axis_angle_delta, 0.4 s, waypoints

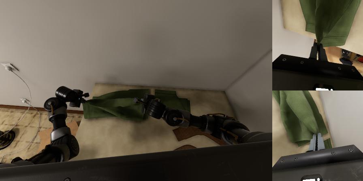R 475 -82 999, 66 18 -73, 75 -23 62, 3. L 560 344 907, 31 -5 -95, -94 16 -31, 6. Base. Head -5 55. Camera 118 -6 1630, 57 -5 -82, -9 -100 0

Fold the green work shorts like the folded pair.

right position: 0.3 0.0 -0.1; gripper: 0.0
left position: 0.2 0.0 -0.1; rotation: 0.54 0.84 0.04 0.1; gripper: 0.8
base: 0.0 0.0 0.0
